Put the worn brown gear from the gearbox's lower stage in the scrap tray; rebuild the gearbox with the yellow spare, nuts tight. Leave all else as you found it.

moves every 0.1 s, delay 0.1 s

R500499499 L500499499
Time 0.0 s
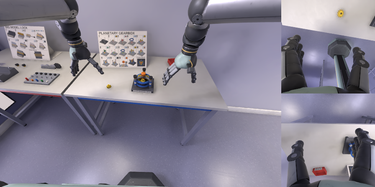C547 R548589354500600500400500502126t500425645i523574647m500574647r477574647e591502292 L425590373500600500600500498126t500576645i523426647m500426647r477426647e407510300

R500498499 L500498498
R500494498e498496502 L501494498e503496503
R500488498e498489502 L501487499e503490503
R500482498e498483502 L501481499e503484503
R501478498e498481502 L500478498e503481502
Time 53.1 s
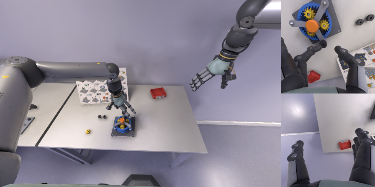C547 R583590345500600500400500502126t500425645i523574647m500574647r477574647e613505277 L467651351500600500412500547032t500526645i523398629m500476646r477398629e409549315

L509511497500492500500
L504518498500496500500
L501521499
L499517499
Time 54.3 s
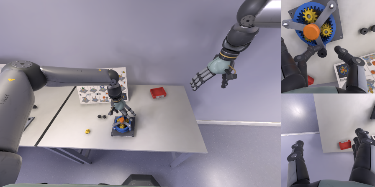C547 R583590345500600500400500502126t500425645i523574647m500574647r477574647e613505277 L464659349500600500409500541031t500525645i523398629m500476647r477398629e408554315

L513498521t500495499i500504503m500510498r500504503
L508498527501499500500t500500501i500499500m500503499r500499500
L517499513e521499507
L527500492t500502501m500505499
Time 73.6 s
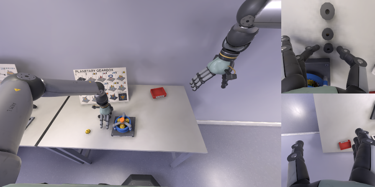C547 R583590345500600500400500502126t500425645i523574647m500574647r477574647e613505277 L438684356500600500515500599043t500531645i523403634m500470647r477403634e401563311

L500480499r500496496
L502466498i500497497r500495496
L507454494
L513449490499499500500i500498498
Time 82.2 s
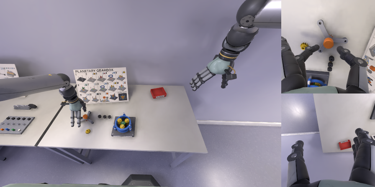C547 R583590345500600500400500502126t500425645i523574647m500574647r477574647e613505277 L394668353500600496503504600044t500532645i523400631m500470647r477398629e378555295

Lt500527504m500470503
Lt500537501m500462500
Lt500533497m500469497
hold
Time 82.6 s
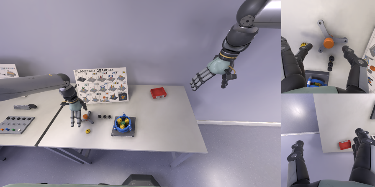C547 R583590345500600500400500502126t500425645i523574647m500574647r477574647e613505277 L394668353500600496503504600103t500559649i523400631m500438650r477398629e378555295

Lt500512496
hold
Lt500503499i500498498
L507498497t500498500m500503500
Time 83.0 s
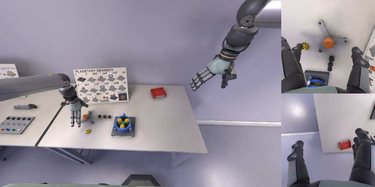C547 R583590345500600500400500502126t500425645i523574647m500574647r477574647e613505277 L394668353500600496503504600126t500574645i523399631m500427647r477398629e378555295

L517495496t500494500m500507500
L526493495t500490500m500510500
L532492493t500489499m500510499
L532491493t500491499m500510499
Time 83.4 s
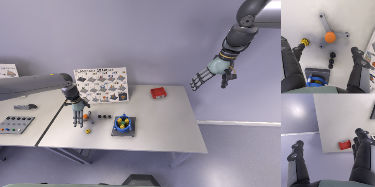C547 R583590345500600500400500502126t500425645i523574647m500574647r477574647e613505277 L402667352500600496503504600114t500567646i523400632m500435647r477398629e379554296

L533491493t500492499m500510499
L533492493t500494500m500511500
L532492492t500494500m500511500
L532492493t500493500m500512498
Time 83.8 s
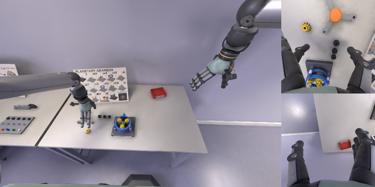C547 R583590345500600500400500502126t500425645i523574647m500574647r477574647e613505277 L416663349500600496503504600093t500559645i523400632m500448646r477398629e381553298

L532492493t500492500m500512493
L532492492t500491500m500512489
L532492492t500491499m500511486
L532492493t500491496m500510490e515496512
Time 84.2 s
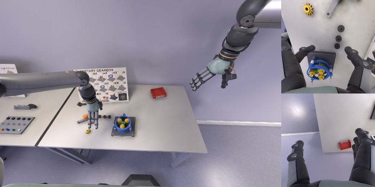C547 R583590345500600500400500502126t500425645i523574647m500574647r477574647e613505277 L430660346500600496503504600069t500551645i523400632m500464638r477398629e386553302

L533492493t500491493m500510495e517496513
L533493493t500491490m500510498e518498513
L532495492501500500500t500491488m500511500e518499512
L533497492t500490490m500505500
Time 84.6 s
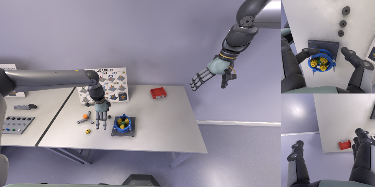C547 R583590345500600500400500502126t500425645i523574647m500574647r477574647e613505277 L444657343500600497503503600046t500539638i523400632m500475631r477398629e393551307

L533498493t500491493m500505500
L529499493t500492497
L525500494t500493500
L518504495t500494501
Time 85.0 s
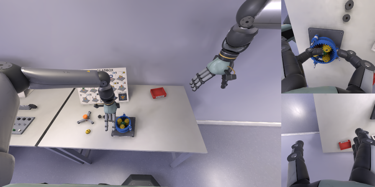C547 R583590345500600500400500502126t500425645i523574647m500574647r477574647e613505277 L457657341500600497503503600029t500529628i523400632m500481631r477398629e400553311

L511509496t500494500
L505509498t500495500
Lt500495500
L499500499t500499499m500503499r500500501
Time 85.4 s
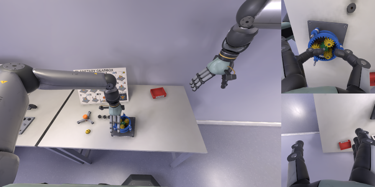C547 R583590345500600500400500502126t500425645i523574647m500574647r477574647e613505277 L462660340500600497503503600023t500523629i523400632m500482631r477398629e403555313

Lt500496497i500500499m500509496r500502502
Lt500500499i500497497m500501500r500500501
L499505499t500499500m500497501
L499515499i500498498m500495502r500499499
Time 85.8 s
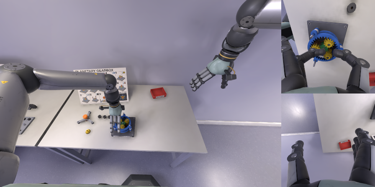C547 R583590345500600500400500502126t500425645i523574647m500574647r477574647e613505277 L462661340500600497503503600016t500520628i523402633m500486629r477398630e403555313

L500521499i500497498
L500520500
L500513499i500496496
L499505498i500497497
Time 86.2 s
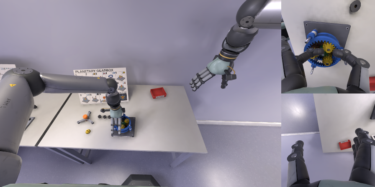C547 R583590345500600500400500502126t500425645i523574647m500574647r477574647e613505277 L462669340500600497503503600020t500520629i523400632m500482630r477398629e405560313

hold
Lt500500501
L499500499
hold
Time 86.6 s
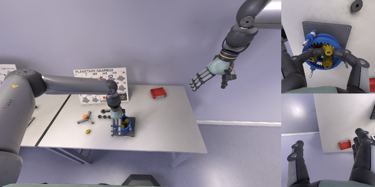C547 R583590345500600500400500502126t500425645i523574647m500574647r477574647e613505277 L462670340500600497503503600020t500520628i523398629m500482630r477398629e404560313

Lt500498500m500502500
Lt500495500m500505500
hold
Lm500505500
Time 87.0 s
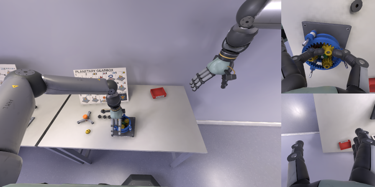C547 R583590345500600500400500502126t500425645i523574647m500574647r477574647e613505277 L462670340500600497503503600014t500517628i523398629m500485631r477398629e404560313

Lt500501500m500501499
Lt500499499i500502502m500505497r500502502
Lt500497498i500506505m500508495r500506505
Lt500495497m500509495
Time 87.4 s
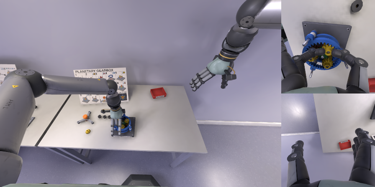C547 R583590345500600500400500502126t500425645i523574647m500574647r477574647e613505277 L462670340500600497503503600012t500517628i523400631m500487630r477399631e405561313

Lt500494498i500506505m500509496r500506505
Li500506505r500506505
Li500507505r500507505
Lt500495498i500507505m500509496r500507505
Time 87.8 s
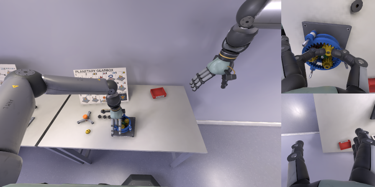C547 R583590345500600500400500502126t500425645i523574647m500574647r477574647e613505277 L462670340500600497503503600011t500516628i523408638m500487630r477408638e405561313

Li500506504r500507504
Li500506504r500507504
Lr500507504
L500496499r500507504
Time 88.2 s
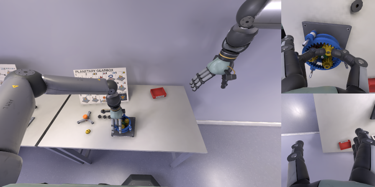C547 R583590345500600500400500502126t500425645i523574647m500574647r477574647e613505277 L462670340500600497503503600011t500516628i523414642m500487630r477415642e405561313

L500486499
L498476499
L495470499
L490471498
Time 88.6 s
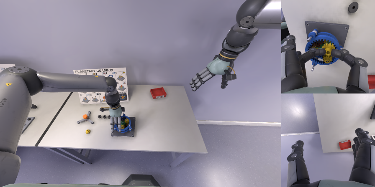C547 R583590345500600500400500502126t500425645i523574647m500574647r477574647e613505277 L461661340500600498503502600011t500516628i523415642m500487630r477420644e402556312

L480481497
L468492497
L458503496
L451510496
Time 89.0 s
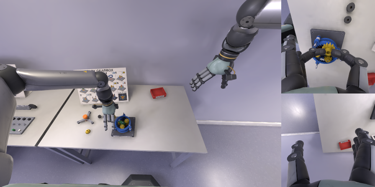C547 R583590345500600500400500502126t500425645i523574647m500574647r477574647e613505277 L448657339500600498503502600011t500516628i523415642m500487630r477420644e391553306

L449519496
L452525496
L457529496
L461533496
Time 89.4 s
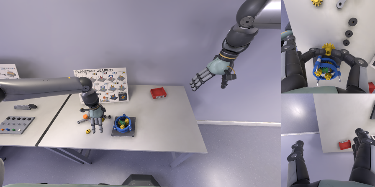C547 R583590346500600500400500502126t500425645i523574647m500574647r477574647e613505277 L428667338500600497503503600011t500516628i523415642m500487630r477420644e381558297

L475538497
L488541498
L496534499e508516506
L500521499e507509506
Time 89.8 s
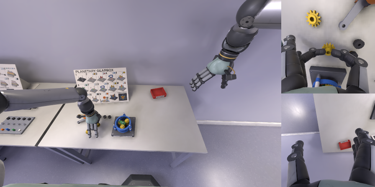C547 R583590346500600500400500502126t500425645i523574647m500574647r477574647e613505277 L421683337500600497503503600011t500516628i523415642m500487630r477420644e381565297

L501509499
hold
hold
hold
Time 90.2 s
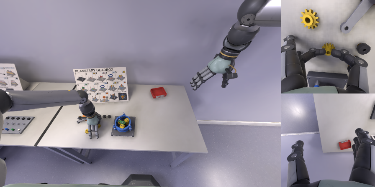C547 R583589345500600500400500502126t500425645i523574647m500574647r477574647e613505277 L421685337500600497503503600011t500516628i523415643m500487630r477420644e381565297

Lt500496498m500507497r500501500
Lt500499499m500502499r500501500
Lt500501500m500499500r500499500
Lr500499500
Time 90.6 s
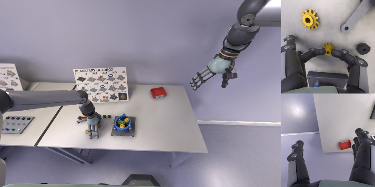C547 R583589346500600500400500502126t500425645i523574647m500574647r477574647e613505277 L421685337500600497503503600012t500516628i523415643m500486631r477420644e381565297

Lt500501500
Lt500501500m500499500
Lt500503500m500497500
Lt500504500m500497499
Lt500503500i500499499r500499499
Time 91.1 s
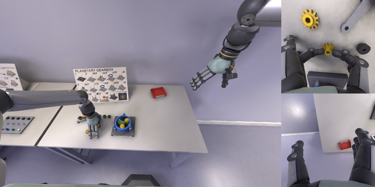C547 R583589346500600500400500502126t500425645i523574647m500574647r477574647e613505277 L421685337500600497503503600018t500519628i523415643m500484631r477419644e381565297

Lt500501500i500491494m500499500r500489493
L500497499i500490493r500484489
L500488499t500499501i500489492m500499501r500484489
L502476499i500490492r500487491
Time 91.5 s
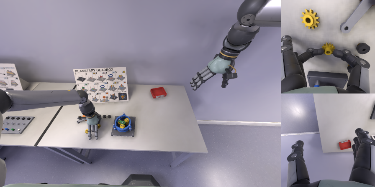C547 R583589345500600500400500502126t500425645i523574647m500574647r477574647e613505277 L421683337500600497503503600020t500520628i523407637m500482630r477407636e381564297

L508465497i500492493r500492494
L516459496i500494495r500495496
L527461494
L535467493r500497497
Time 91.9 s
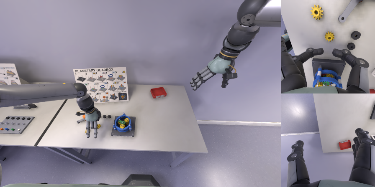C547 R583589346500600500400500502126t500425645i523574647m500574647r477574647e613505277 L430666336500600498503502600020t500519629i523398629m500482631r477400632e379557296

L542471492e518486517
L543476491
L547481491
L547489490
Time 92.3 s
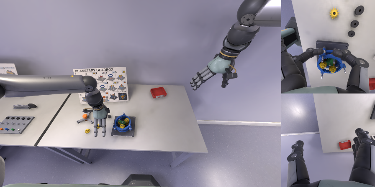C547 R583589346500600500400500502126t500425645i523574647m500574647r477574647e612505277 L446657333500600498503502600020t500519629i523398629m500482631r477400631e388552303

L546495490
L543499491
L534504493e529502516
L524509494e522504512
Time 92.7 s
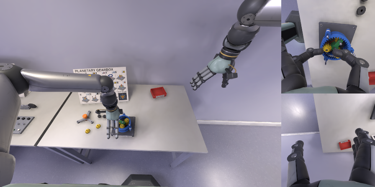C547 R583589346500600500400500502126t500425645i523574647m500574647r477574647e612505277 L464656329500600497503503600020t500519629i523398629m500482631r477400631e401553312

L513517496
L505525497
L500524499
L499519499
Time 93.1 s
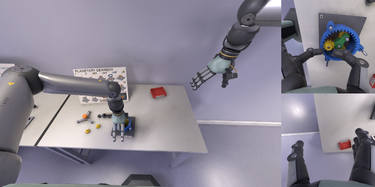C547 R583589345500600500400500502126t500425645i523574647m500574647r477574647e612505277 L468665328500600497503503600020t500519629i523398629m500482631r477400631e405559314

L499510499
hold
Lt500501500
hold
hold
